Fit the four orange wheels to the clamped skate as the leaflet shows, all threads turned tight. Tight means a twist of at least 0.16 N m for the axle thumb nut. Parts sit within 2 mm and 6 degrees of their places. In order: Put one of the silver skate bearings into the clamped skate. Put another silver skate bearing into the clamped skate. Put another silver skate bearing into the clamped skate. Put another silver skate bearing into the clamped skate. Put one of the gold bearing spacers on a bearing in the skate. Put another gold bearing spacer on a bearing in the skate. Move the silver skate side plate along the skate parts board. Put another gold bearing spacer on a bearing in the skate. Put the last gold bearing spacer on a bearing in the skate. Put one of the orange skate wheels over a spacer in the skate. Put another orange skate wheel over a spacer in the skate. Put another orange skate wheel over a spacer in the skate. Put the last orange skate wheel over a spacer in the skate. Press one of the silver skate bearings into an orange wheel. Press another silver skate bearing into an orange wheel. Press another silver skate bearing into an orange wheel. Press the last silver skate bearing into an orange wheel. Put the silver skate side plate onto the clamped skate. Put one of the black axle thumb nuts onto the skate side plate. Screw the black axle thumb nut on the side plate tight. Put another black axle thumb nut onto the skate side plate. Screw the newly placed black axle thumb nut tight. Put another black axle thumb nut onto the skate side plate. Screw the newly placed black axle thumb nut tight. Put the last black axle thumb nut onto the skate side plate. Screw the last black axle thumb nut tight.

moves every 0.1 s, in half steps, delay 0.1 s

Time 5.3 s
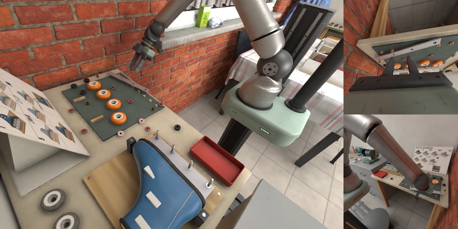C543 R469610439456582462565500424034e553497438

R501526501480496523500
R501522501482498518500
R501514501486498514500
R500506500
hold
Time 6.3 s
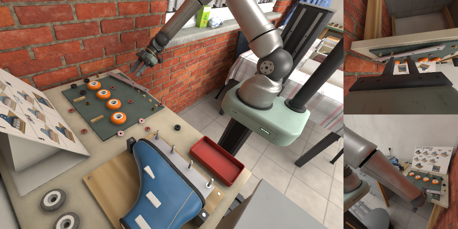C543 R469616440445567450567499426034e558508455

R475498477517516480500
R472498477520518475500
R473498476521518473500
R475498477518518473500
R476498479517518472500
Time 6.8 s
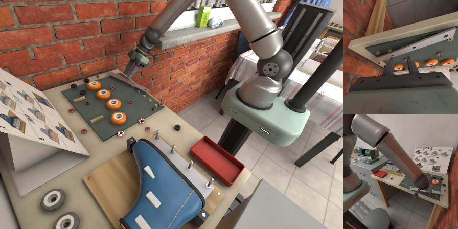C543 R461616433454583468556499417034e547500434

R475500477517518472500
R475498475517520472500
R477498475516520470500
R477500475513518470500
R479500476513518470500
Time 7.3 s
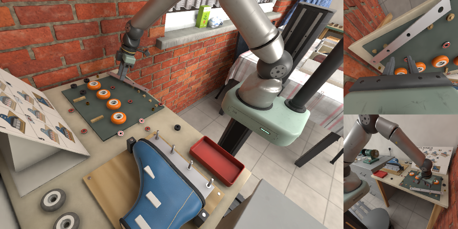C543 R455615426474596488541500409034e534501405

R479500476511518472500
R477502472508516475500
R479506476506512480500
R484512482503508489500
R492518489501504496500
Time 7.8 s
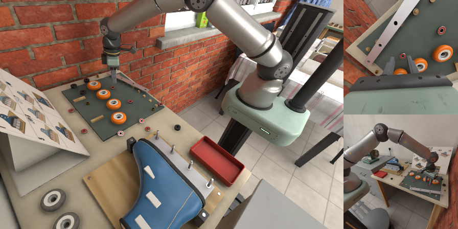C543 R449616420498600499527500404034e525514391

R496512496
hold
R500500500
hold
R500502500
R500510500
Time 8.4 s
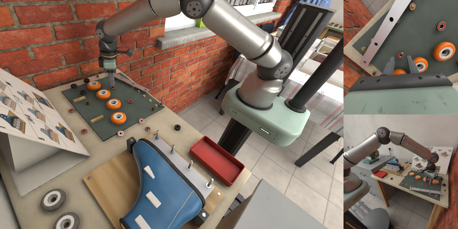C543 R448618418500600500525500403034e523518390

R500522500
R499528499
R499528499
R501524499
R500516500
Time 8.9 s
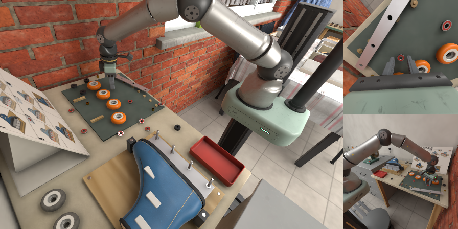C543 R447623418500600500525500403034e522521390

R500508500
hold
hold
R500500500501500499466
hold
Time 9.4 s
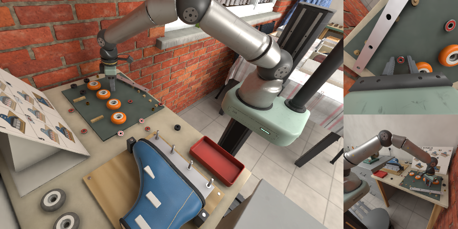C543 R448626418500600500525500403034e521522390

hold
hold
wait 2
R500482500
R503460497
R517440480
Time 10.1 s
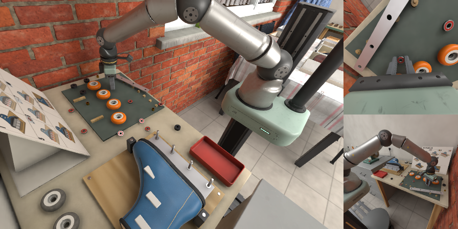C543 R448623418500600500525500403021e522521390

R532430459499504499500
R548434441
R558446431500506500500
R564458425500506500500e555434445
R565466421500506500500
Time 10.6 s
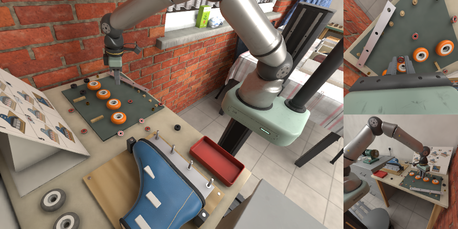C543 R459607404499600500521500402021e532504381

R568472418500506497500
R568474418500506497500
R566478419500506500500
R568480418500504500500
R568482418499504499500
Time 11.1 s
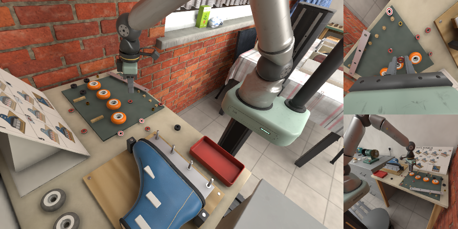C543 R478600381499600500516500401021e548489369

R569484416499506499500
R568486418501506499500
R569488416501506499500
R569490416499506499500
R568490418499506499500e557482477
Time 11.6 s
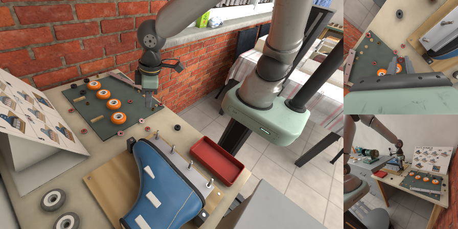C543 R497596358500600500511500401021e565480361

R568490418500506500500e555484476
R569492416500504500500e552486482
R569494416500504500500
R569496416499506499500
R569496416499506499500
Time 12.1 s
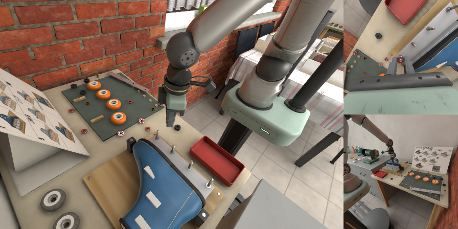C543 R516593335500600500506500400021e580476356

R569498416500506500500
R568500415500506500500
R569502416500506500500
R566506419499506499500
R564510422499504499500
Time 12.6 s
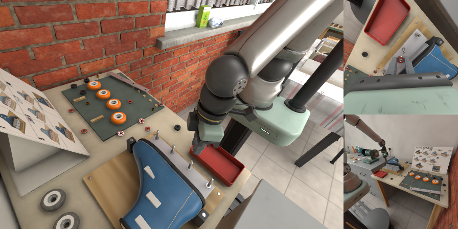C543 R535593312500600500500500400021e591475351

R555514433
R544516448500502500500
R525520469
R510522487
R501514499
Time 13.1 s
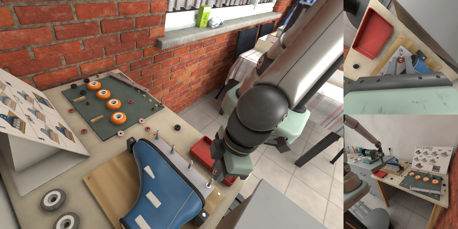C543 R546598298500600500498500400021e596478344

R500504500
hold
hold
R500520500
R497540500
R499534499500490500500
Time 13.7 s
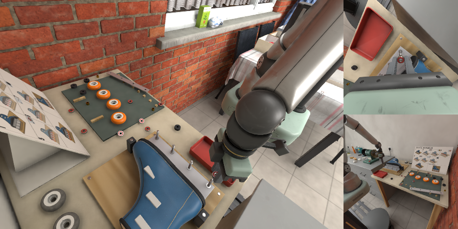C543 R546601298500600500497500400021e595479342

R500516500500478500500
R500506500500474500500
R500506500500472500500
R500506500500470500500
R500510500500470500500
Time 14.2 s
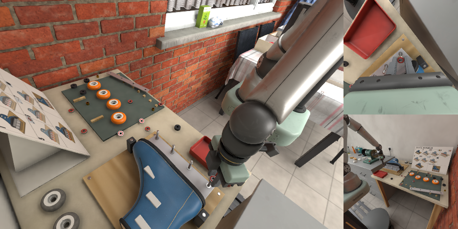C543 R546606298500600500516500401021e592481340

R500510500500472500500e496504496
R500510500500474500500
R500504500500480500500
R500496500500490500500
R500494500500496500500
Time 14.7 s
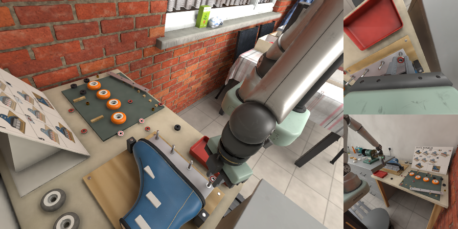C543 R546606298500600500539500408021e591481340

hold
hold
R500500500
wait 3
R500500500500500500510
R500500500500500500509
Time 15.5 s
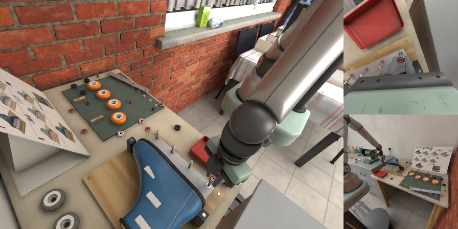C543 R546606298500600500541500409021e591481341

hold
hold
R500496500
R500488500
R501484499
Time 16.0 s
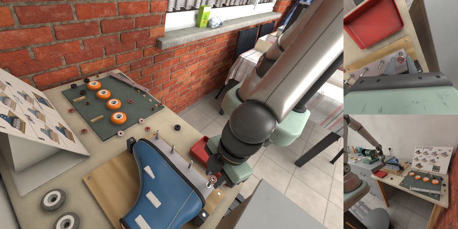C543 R546605298500600500541500409030e591481341

R501490499
R499496499
hold
R500498500500500500483
hold
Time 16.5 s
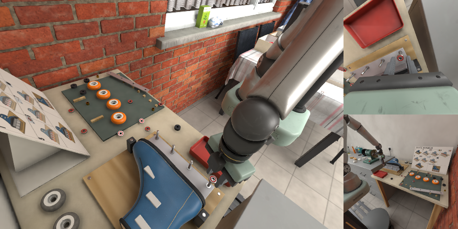C543 R546603298500600500541500409030e592480342

hold
hold
R500504500
R500512500
R499518501
R499522501
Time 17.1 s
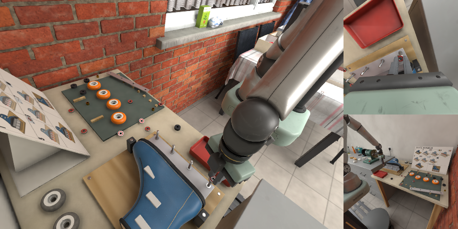C543 R546604298500600500541500409013e591480341

R500530500
R500540500
R500542500
R500542500
R500540500
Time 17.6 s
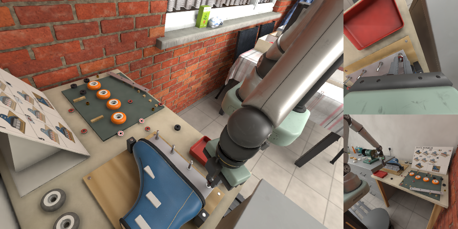C543 R546609298500600500541500409013e589482338

R500536500
R500530500
hold
hold
R500500500
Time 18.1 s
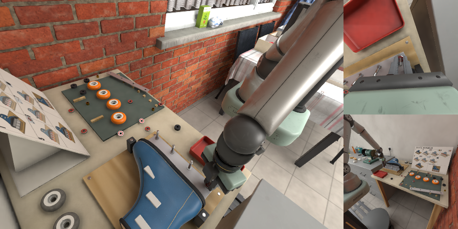C543 R546614298500600500541500409013e588485336

R500480500
R499452501
R496432507
R477444531500502500500
R456466558500506500500
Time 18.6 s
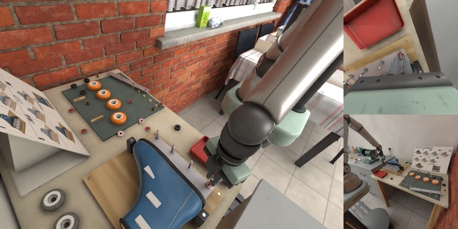C543 R546605299500600500541500409013e591480342

R441482576500508500500
R436490584500508500522
R434496586500508500500
R434498586500510500500
R434500586501510501500
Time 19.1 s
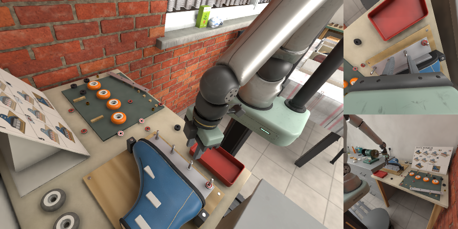C543 R530599319500600499535499406035e585476352

R434504586501508501500
R434506589500508500500e462508513
R432508588500508500500e459512513
R435510585500508500500
R436510586501510499500
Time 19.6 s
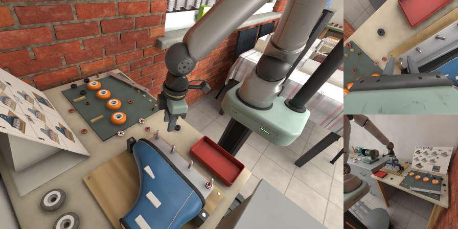C543 R512600343500600499527499404035e574477357

R434510586501510501500
R434516586501508501500
R435518585500508500500
R435520585500508500500
R435522585501510501500
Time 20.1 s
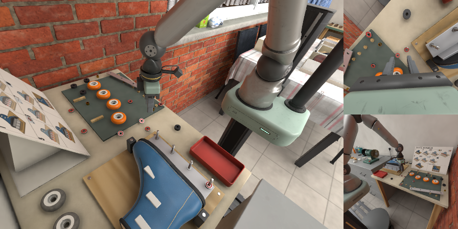C543 R494604367501600500519500402035e559483363

R436526584501510501500
R439532581500508500500
R444538576500508500500
R455542559
R468544541500504503500
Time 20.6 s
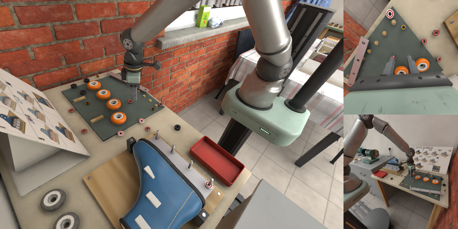C543 R477612389501600500510500401035e543494372

R483538523
R494528508500502500500
R499514501
hold
hold
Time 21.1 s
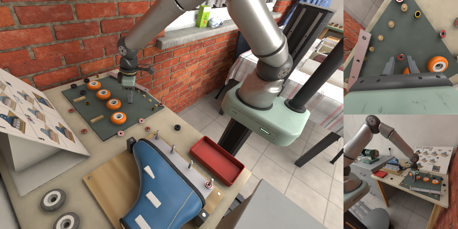C543 R473621395501600500508500400035e536501375

hold
R500512497
R499522499
R500524500
R501516501
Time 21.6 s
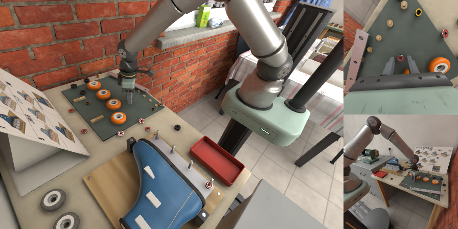C543 R472624395500600500508500400035e535502375

R500508500
hold
hold
R501500501500500500466
hold
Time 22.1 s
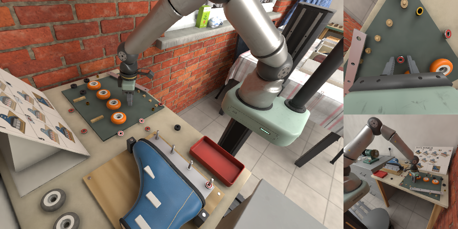C543 R472626395500600500508500400035e534503375

hold
hold
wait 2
R499484499
R501462496e517480489
R513440482500502500500
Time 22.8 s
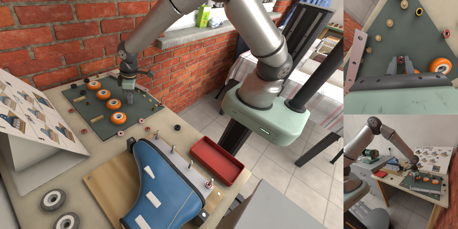C543 R472623395500600500508500400021e534503375

R525430463500504500500
R541434445500504500500
R552446431500504500500
R558458422501506499500
R559466418501506499500
